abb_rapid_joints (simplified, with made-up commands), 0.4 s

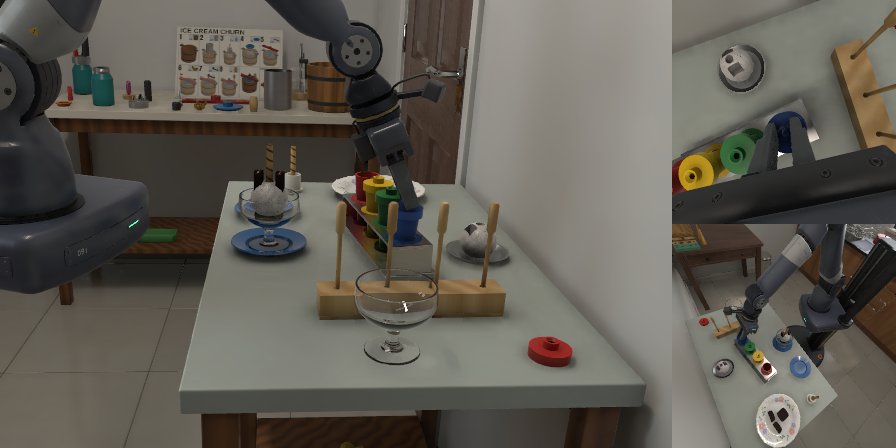R joints -21 41 91 0 25 0, 560 193 116, 37 14 -92, 36 -93 0, 17. Torso joints 514. Camera 702 -731 395, -25 91 -33, 96 27 4
MoveAbsJ [-21.0,40.7,90.7,0.3,25.0,-0.2], v10, fine, tool0;
g_MoveTo 16.9;
Set_torso [514.4];

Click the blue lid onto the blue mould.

MoveAbsJ [-20.9,38.4,89.5,0.3,29.6,-0.2], v60, fine, tool0;
g_MoveTo 11.6;
Set_torso [513.6];
